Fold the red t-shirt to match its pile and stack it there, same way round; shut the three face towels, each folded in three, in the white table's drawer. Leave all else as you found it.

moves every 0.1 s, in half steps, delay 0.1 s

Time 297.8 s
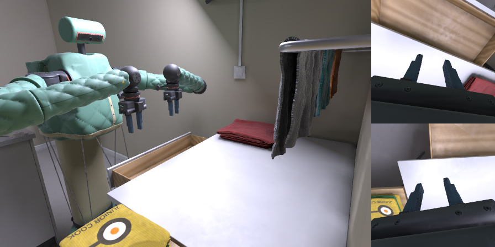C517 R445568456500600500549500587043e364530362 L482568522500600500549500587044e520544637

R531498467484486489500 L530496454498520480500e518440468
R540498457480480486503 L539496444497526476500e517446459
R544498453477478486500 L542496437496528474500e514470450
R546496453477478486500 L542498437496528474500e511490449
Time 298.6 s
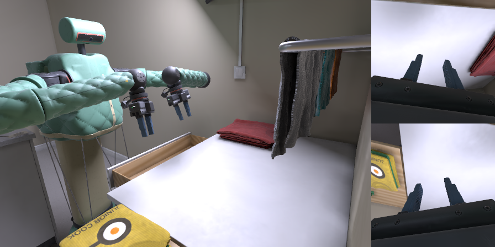C517 R462568440521595475526519595046e366527362 L498568499531595490574482565044e525531622

R542498461477478486500 L539496444495528473500
R538498463479480485500e492496498 L538498447496528474500e502496473
R540496462479480485500 L538496447496528474500e504490479
R538496463477480486500 L537496449496528474500
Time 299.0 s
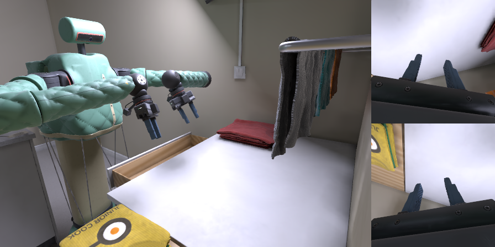C517 R471568431535587465514532594046e364527362 L507568487546587481581468549047e526529616

R538498466472482489500 L534498452499524471500
R537498468468486494500 L535498453501520467500
R536498471466486495500 L535498453503518466500
R536500471465486496500 L533500454503518466500
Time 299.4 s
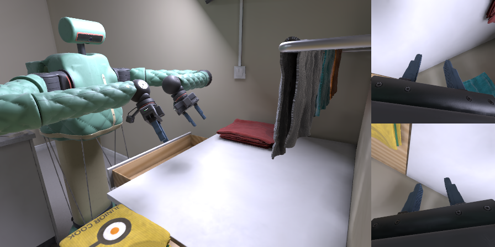C517 R480568423545576454505549587046e364526362 L515568477559576472579451535047e527527611

R534500470464488494500e521494504 L530500456503516466500e503496466
R532498471465488493500 L531500458502516464500e501494467
R531498474466488495500 L529498459503518466500e500494469
R529500475466488495503 L530500461503518466500e500496472
